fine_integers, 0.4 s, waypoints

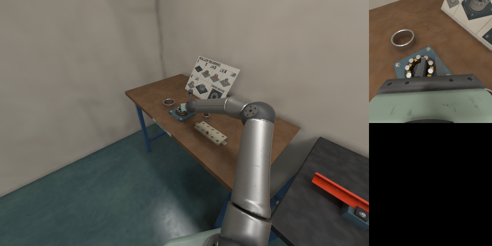R 819 -21 50, 83 4 -56, 5 -100 0, 22. Base. Head -10 40. Camera 16 135 591, 75 -13 -64, -18 -98 0
81890,-2082,5031,-27491,-673,-14679,2158,0,0,0,-1764,6995

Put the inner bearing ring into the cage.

81895,-2099,5449,-27487,-659,-14691,2731,1,0,3,-1769,6996
